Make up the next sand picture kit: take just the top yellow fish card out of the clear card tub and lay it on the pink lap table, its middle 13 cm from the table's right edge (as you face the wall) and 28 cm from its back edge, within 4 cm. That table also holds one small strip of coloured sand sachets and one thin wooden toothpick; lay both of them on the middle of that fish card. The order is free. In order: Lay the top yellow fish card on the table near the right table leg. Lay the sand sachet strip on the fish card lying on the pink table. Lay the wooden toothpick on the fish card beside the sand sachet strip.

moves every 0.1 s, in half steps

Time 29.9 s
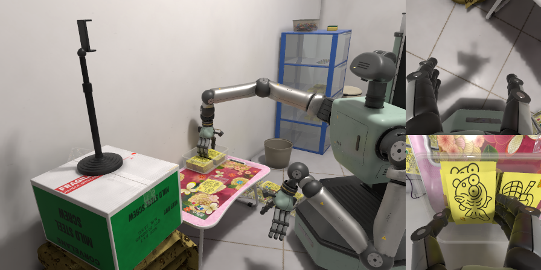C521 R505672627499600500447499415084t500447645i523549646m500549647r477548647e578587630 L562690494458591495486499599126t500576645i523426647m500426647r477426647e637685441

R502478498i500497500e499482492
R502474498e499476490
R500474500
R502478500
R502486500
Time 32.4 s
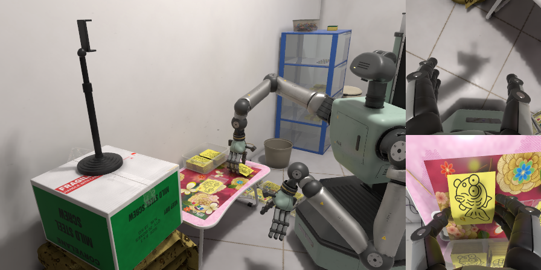C521 R543680596500600499441499419084t500447645i523549646m500549647r477548647e593585645 L562690494458591495486499599126t500576645i523426647m500426647r477426647e636685441

R500512500
R500508500
Rm500498500
hold
Rt500505500
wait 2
R500500500t500503500i500499500m500499500r500499500
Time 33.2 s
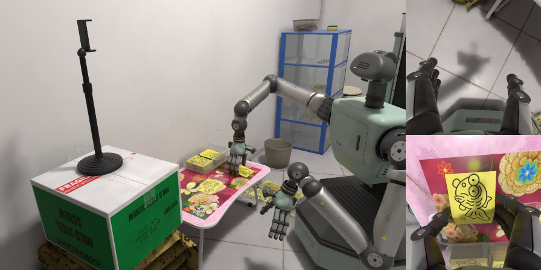C521 R543683596499600499441499419084t500447645i523549646m500549647r477548647e592586645 L562690494458591495486499599126t500576645i523426647m500426647r477426647e637685441

Rt500499500i500502500m500503500r500503500
Rt500497500i500505500m500505500r500506500
Ri500505500m500505500
R502494500
R502488500
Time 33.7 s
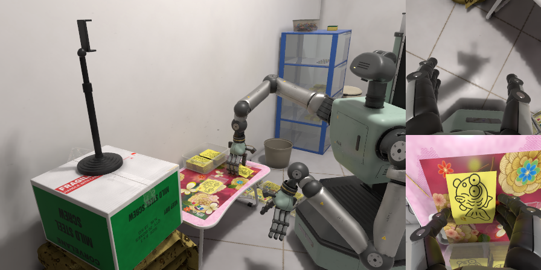C521 R543682596499600499441499419091t500445645i523554646m500554647r477553647e592586645 L562690494458591495486499599126t500576645i523426647m500426647r477426647e637685441

R500482498
R500480498
R500482500
R500486500
hold
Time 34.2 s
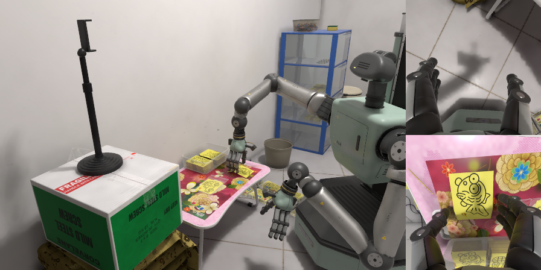C521 R543678596499600499441499419092t500445645i523554646m500554647r477554647e593585646 L562690494458591495486499599126t500576645i523426647m500426647r477426647e637685441

hold
hold
R500498500t500507500i500496500m500497500r500497500
R498498502t500510500i500493500m500493500r500493500
R498498502t500513500i500490500m500490500r500490500
R498498502t500509500i500489500m500489500r500489500
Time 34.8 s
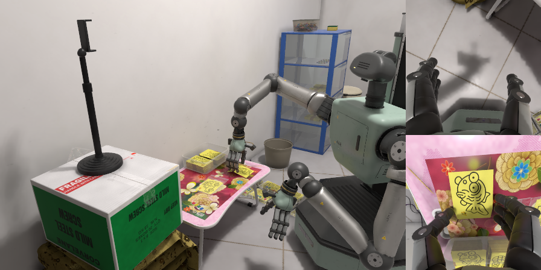C521 R542678596499600499441499419075t500454645i523546646m500546647r477546647e593585645 L562690494458591495486499599126t500576645i523426647m500426647r477426647e636685441

R496498502i500488500m500489500r500488500
R496498504502502500500t500503500i500489500m500489500r500489500
R496498504t500504500i500495500m500495500r500495500
Ri500496500m500496500r500496500
R498498502t500504500
